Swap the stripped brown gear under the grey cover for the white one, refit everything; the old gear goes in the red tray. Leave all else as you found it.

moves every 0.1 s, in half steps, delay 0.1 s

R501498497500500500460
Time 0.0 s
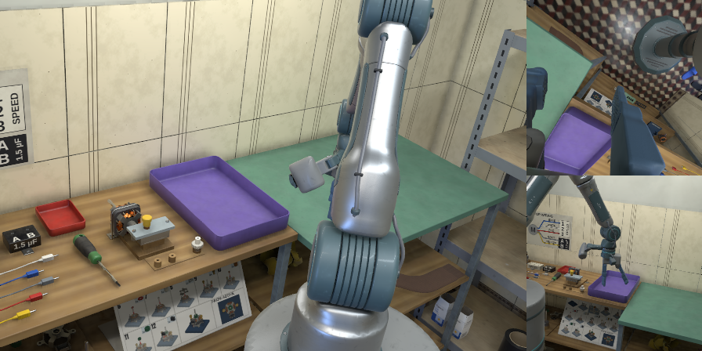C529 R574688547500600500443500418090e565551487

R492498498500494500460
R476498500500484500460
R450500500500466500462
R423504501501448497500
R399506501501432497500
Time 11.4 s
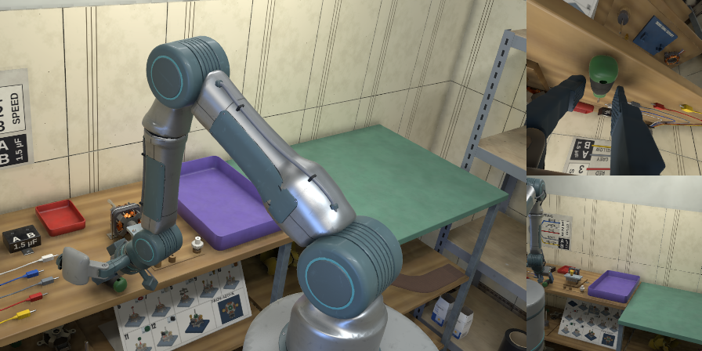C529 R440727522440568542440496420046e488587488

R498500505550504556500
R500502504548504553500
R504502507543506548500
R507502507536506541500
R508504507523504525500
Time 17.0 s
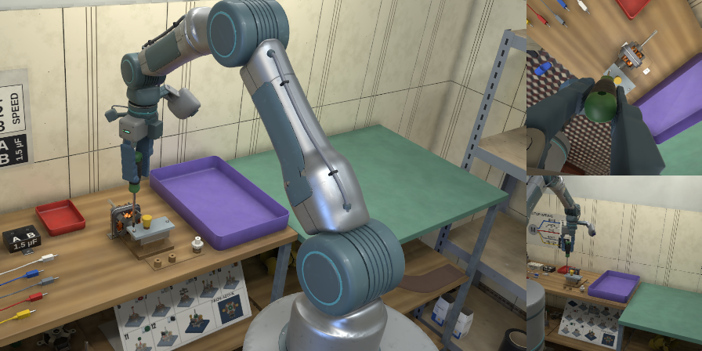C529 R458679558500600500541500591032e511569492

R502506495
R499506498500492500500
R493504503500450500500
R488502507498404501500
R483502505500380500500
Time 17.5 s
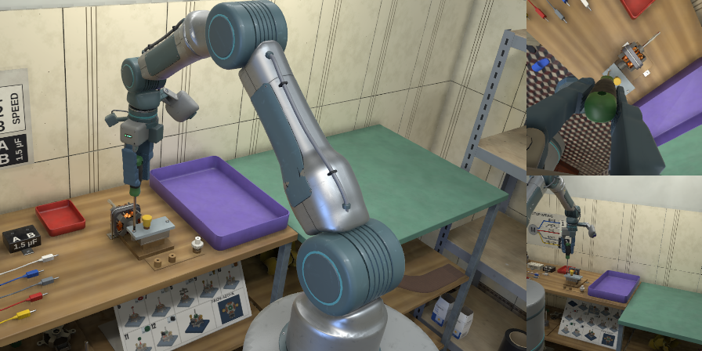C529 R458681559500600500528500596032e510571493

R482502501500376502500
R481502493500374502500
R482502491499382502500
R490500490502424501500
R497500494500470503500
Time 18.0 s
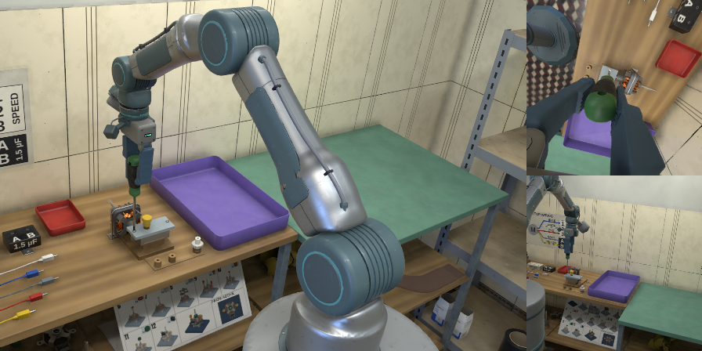C529 R453681559501600500429501570032e507574494

R502500496
hold
R499500496500492500500
R494500492500452500500
R488502486500406500500
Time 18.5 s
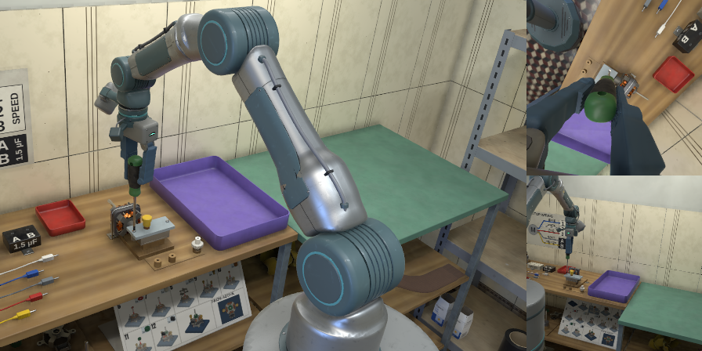C529 R452681559500600500419500558032e507573494

R488502482500382500500
R492502480498376501500
R496502478498376502500
R502502476498376502500
R507502477499376502500
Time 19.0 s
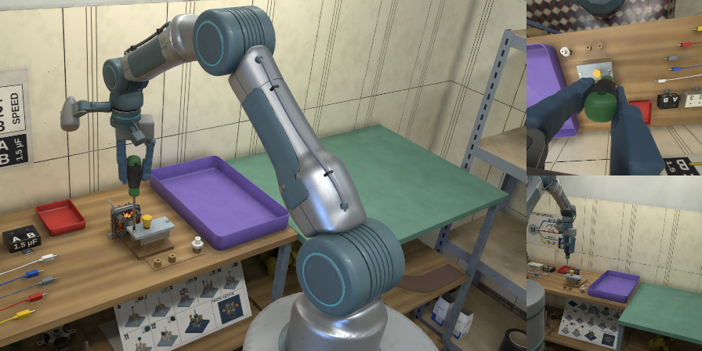C529 R450681555501600500406501465032e505573492

R510502478497374501500
R513502482497374500500
R516502484497376499500
R521502487498376501500
R523502492498376500500
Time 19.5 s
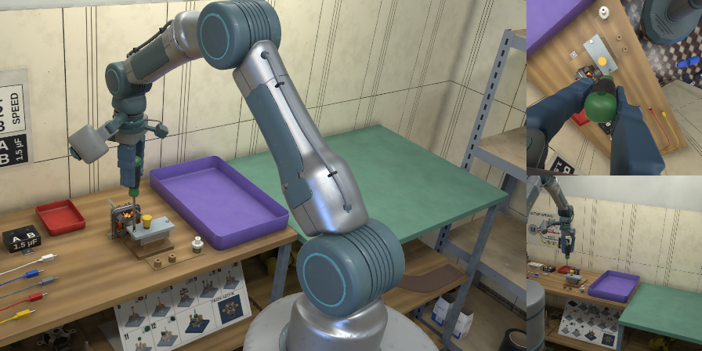C529 R452681551500600501490501401032e507569489

R523502497496376499500
R523502502497376497500
R520502506499376497500
R517502509501384499500
R510502505502424499500
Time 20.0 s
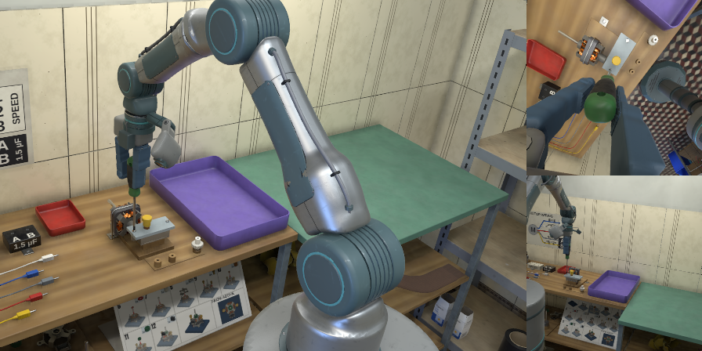C529 R457681551499600499585501447032e510567490

R505502502
R501502498503496497500
hold
hold
R502492498
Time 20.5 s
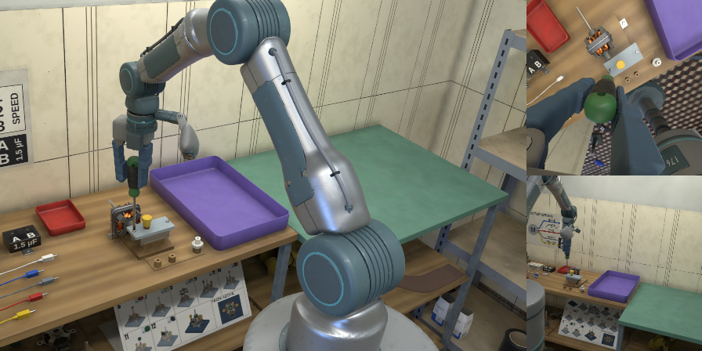C529 R458681552500600500598500478032e510567490

R499486496500508500500
R492488492502550500500
R486498487502596500500
R482502487502620499500
R480500491500622500500
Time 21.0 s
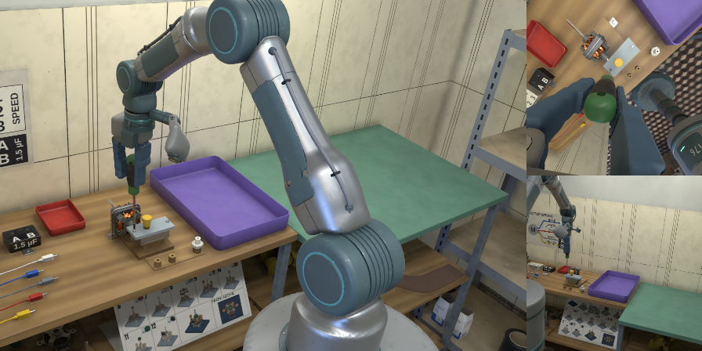C529 R457680551500600500584500446032e510567489

R480496497499624501500
R481496504501624503500
R484496509502624501500
R486498513502624500500
R489498513502624502500
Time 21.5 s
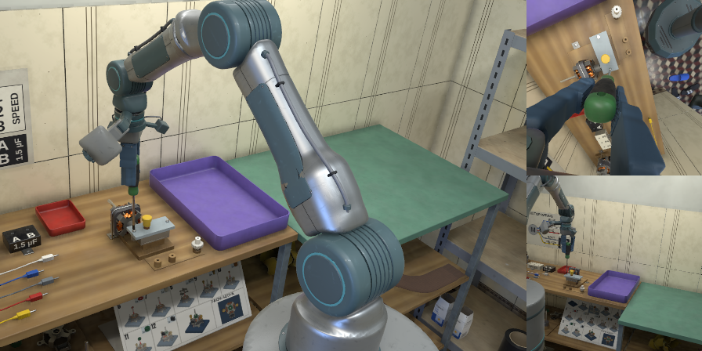C529 R452680551500600500490500400032e507569490

R493496517503624501500
R499496517501624502500
R502498517500624500500
R508498517502624501500
R509496516503624499500
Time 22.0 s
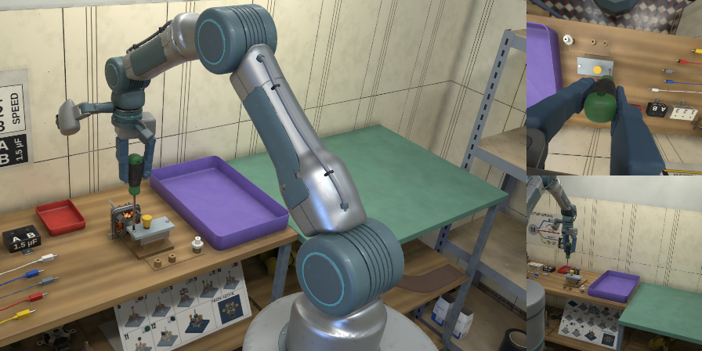C529 R450680556500600499406500465032e506573493

R514496512502624498500
R517496509502624498500
R520496504502624499500
R522496501502624499500
R523496495501624499500
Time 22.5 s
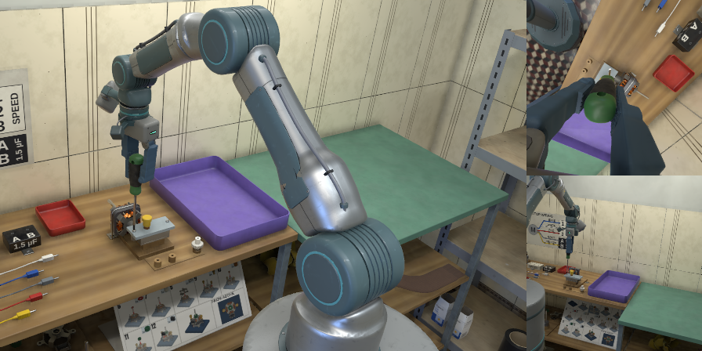C529 R453680560500600500427500568032e508573494

R520496492501624498500
R517496485501624498500
R515498482500616498500
R509502487500576498500
R503504495500522500500
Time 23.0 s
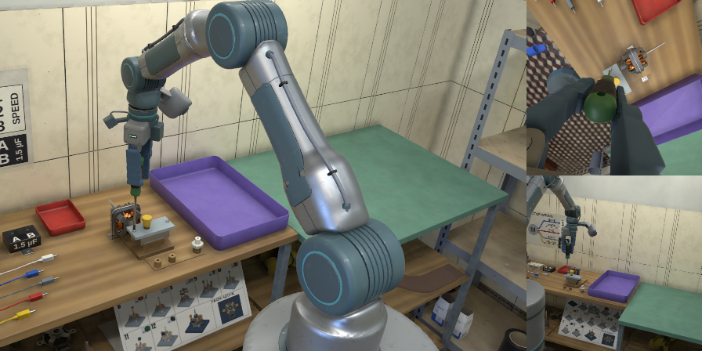C529 R458680558500600500527500596032e510570493

R495504504497456499500
R490502508497404499500
R486502508498380501500
R482502503500374502500
R480502499500374502500
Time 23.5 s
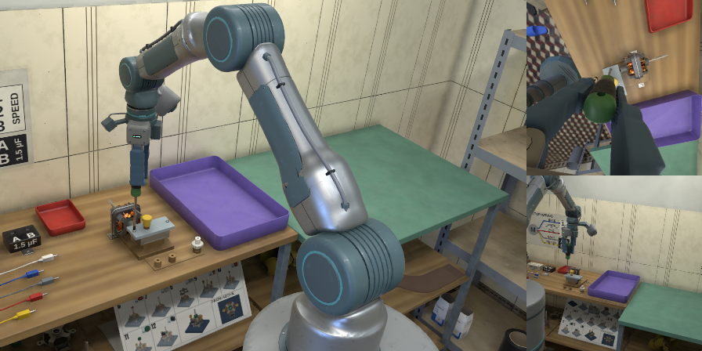C529 R457681559501600499486501599032e509572494

R480502496499374502500
R482502490499374502500
R482502487499372501500
R486502483498372501500
R490502480496374501500
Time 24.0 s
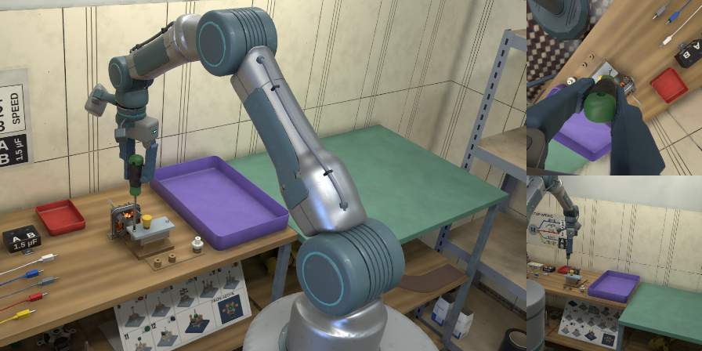C529 R452681559501600500405501532032e506574494

R494502476496374502500
R498502475498374502500
R503502475497372501500
R507502476496372499500
R510502479496374498500
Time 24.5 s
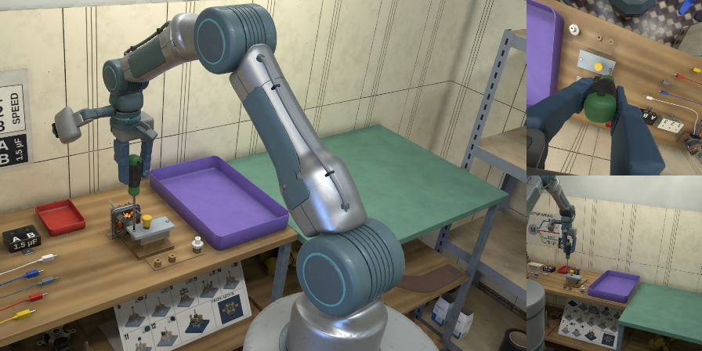C529 R450681554500600501430501429032e506572491

R515502482497374499500
R520502485496374499500
R523502488498374498500
R523502493498374498500
R524502498499374497500
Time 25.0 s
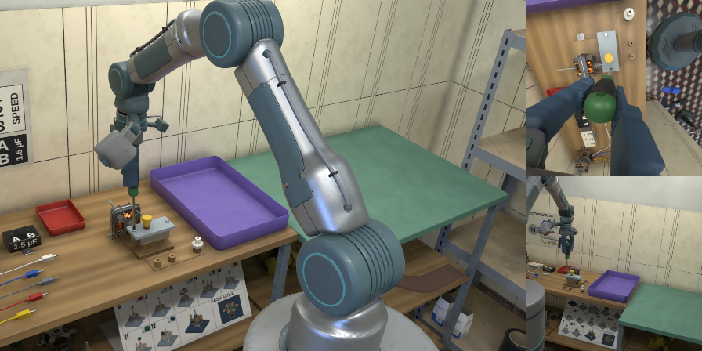C529 R453681550499600500533501406032e508568489

R521502504499374497500
R518502507500382497500
R513502506501422497500
hold
hold
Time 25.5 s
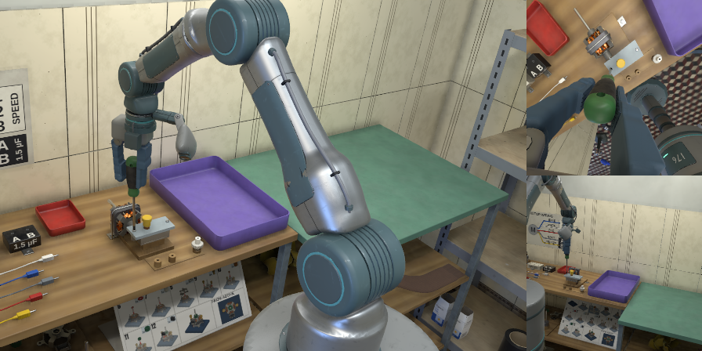C529 R458681551499600499597500476032e510567490

hold
R501494496
R499486494502506500500
R491488490502548500500
R486498487502594500500
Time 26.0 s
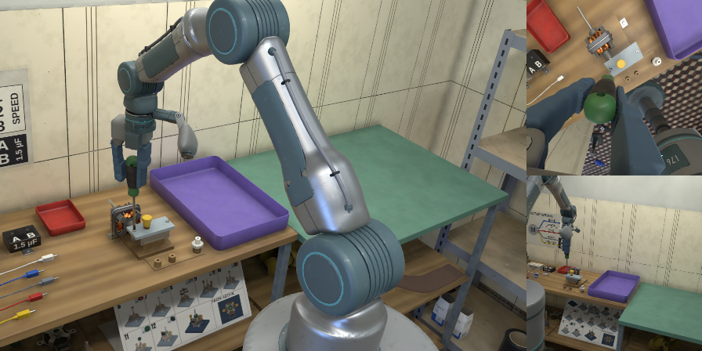C529 R457680551500600500597500476032e510567489

R481504490500620500500
R479500497500624500500
R480496503501624501500
R481496507502624501500
R483496511502624501500
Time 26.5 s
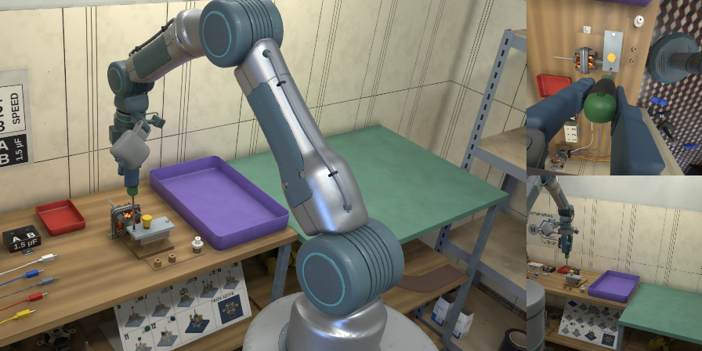C529 R453680550501600500534500406032e508568489

R486498514502624502500
R492498517502624502500
R497496518501624502500
R501496518501624502500
R505496517503624500500
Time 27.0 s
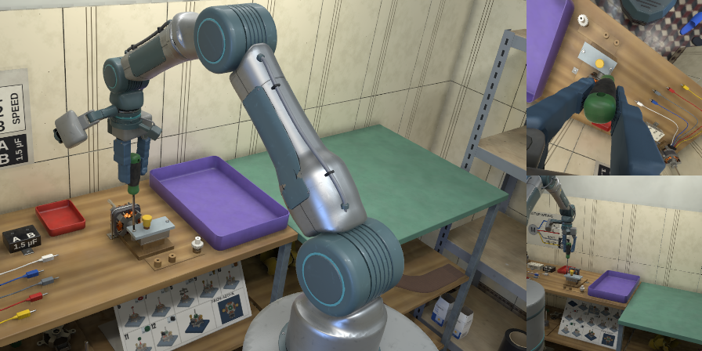C529 R450680555500600500431500428032e506572492

R509496515503624499500
R514498514503624499500
R517498511502624500500
R521496508502626500500
R522496504502626499500
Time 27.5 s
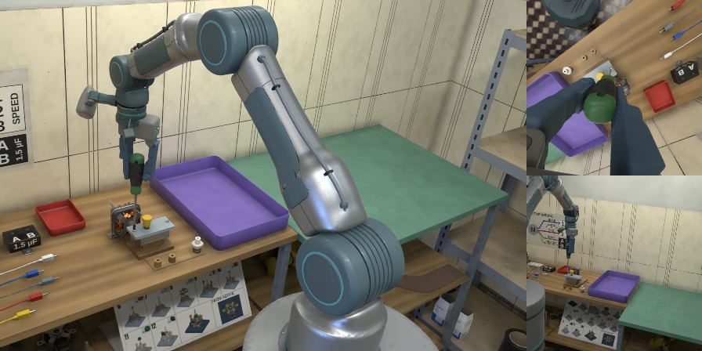C529 R452680559500600500405500530032e507573494

R522496499501624497500
R520496492501624499500
R520496489501624498500
R517496483501624498500
R513498480500616498500
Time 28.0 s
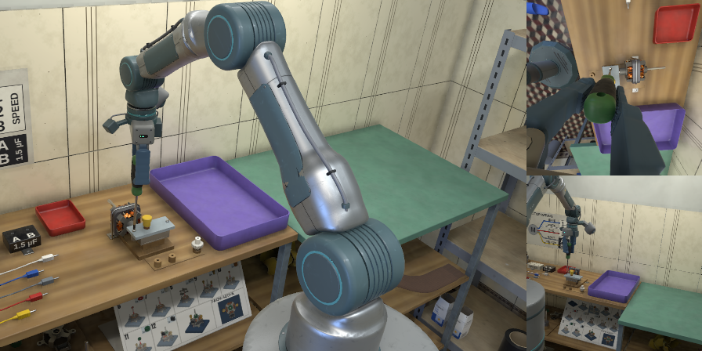C529 R457680559500600500486500599032e510570493

R507502485500574498500
R502504493500520500500
R497504503497456499500
R493502509497406499500
R487502512498380501500
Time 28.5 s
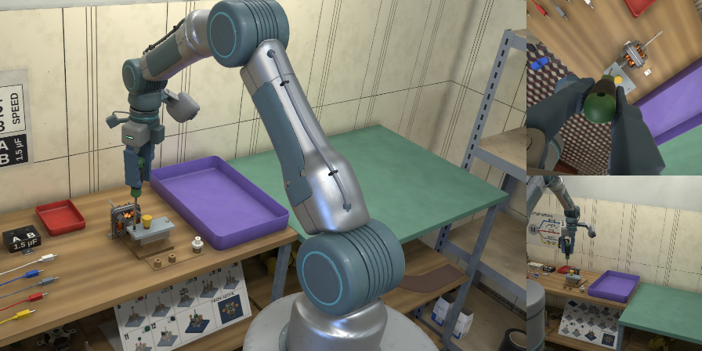C529 R459681558500600500528500596032e510570493

R482502507500374502500
R481502503500374502500
R479502498499374502500
R480502494499374502500
R481502488499374501500
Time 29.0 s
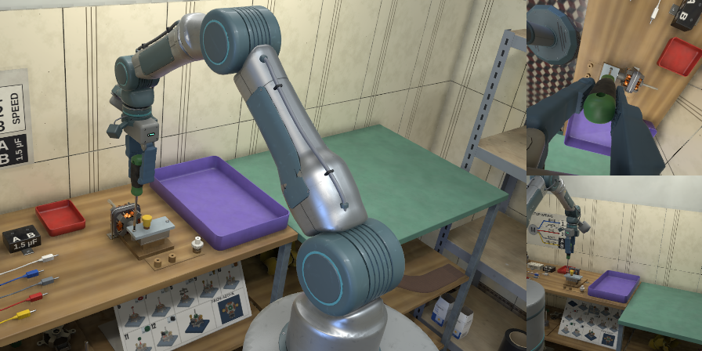C529 R454681560501600499428501569032e508574495

R484502484498374501500
R486502481498374501500
R490502479496374502500
R494502475496374501500
R499502474497374501500
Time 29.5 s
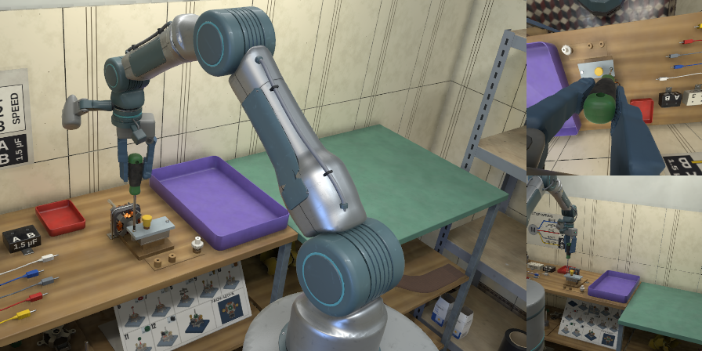C529 R450681557501600501406501466032e505573493

R503502473497374501500
R511502476497374500500
R513502478495374499500
R517502482496374499500
R521502486498374498500
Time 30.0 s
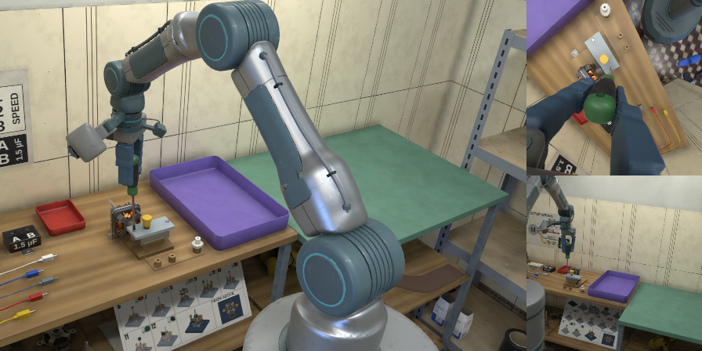C529 R451681552500600501489501401032e507570490

R524502489498374498500
R525502494499374497500
R525502502499374497500
R521502507500382497500
R513502506501424497500
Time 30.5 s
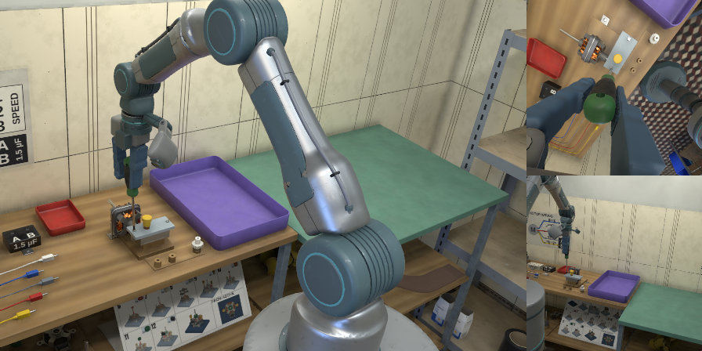C529 R456681550499600500585501447032e510567489

R505502502501468497500
hold
hold
R501494498
R499486494500508500500
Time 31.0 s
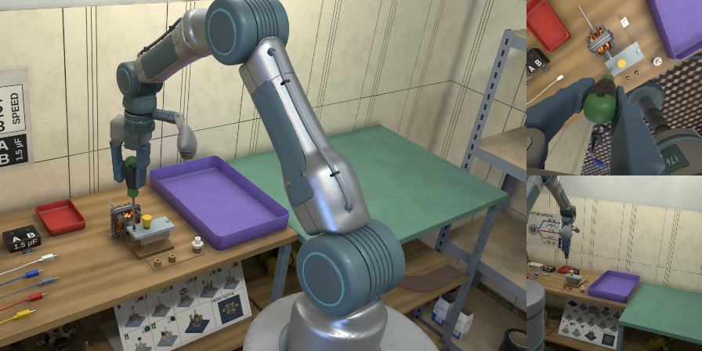C529 R457681551500600500598500478032e510567489

R492488492502550500500
R485496489502596500500
R480502493502620499500
R479500497501624502500
R480498503501624501500
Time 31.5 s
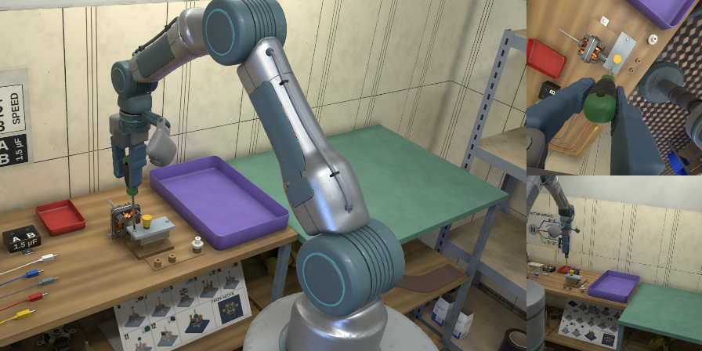C529 R454680550501600500571500430032e509567489

R483496508501624503500
R485496514501624503500
R490498517502624500500
R494498519502624500500
R498498520501624502500
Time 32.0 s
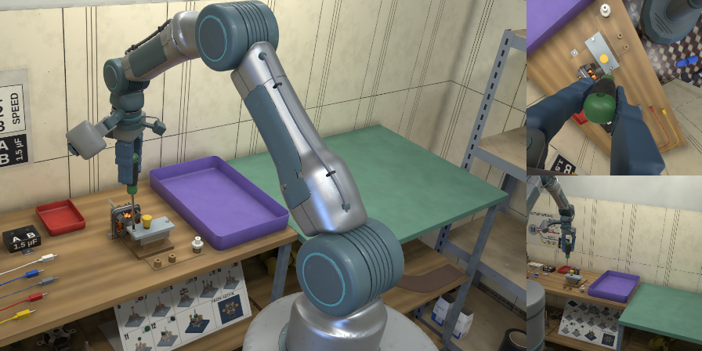C529 R450680553500600500468500405032e506571490

R502496520501624502500
R507496519503624500500
R512496515503624499500
R515496512503624499500
R519496509502624500500
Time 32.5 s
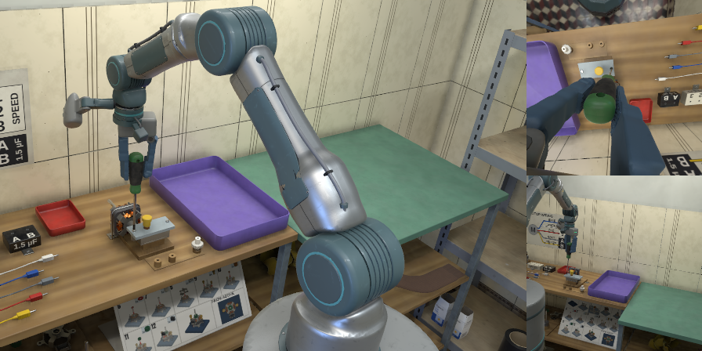C529 R451680558500600500401500486032e506573493

R521498506502624500500
R523496501502624499500
R523496496501624497500
R522496491501624499500
R519496486501624498500
